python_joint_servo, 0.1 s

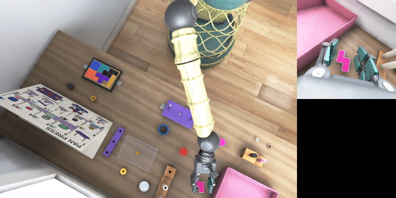R joints 110 -2 37 55 89 20 63, 1128 99 866, 78 20 -59, 25 -97 0, 57. Torso joints 490. Camera 1055 -162 1933, -21 -6 -98, -28 96 0
arm.servo_j([1.914, -0.035, 0.644, 0.962, 1.550, 0.351, 1.108])
arm.gripper.move(0.057)
torso.move(0.490)

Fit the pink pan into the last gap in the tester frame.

arm.servo_j([1.910, -0.034, 0.641, 0.961, 1.545, 0.348, 1.113])
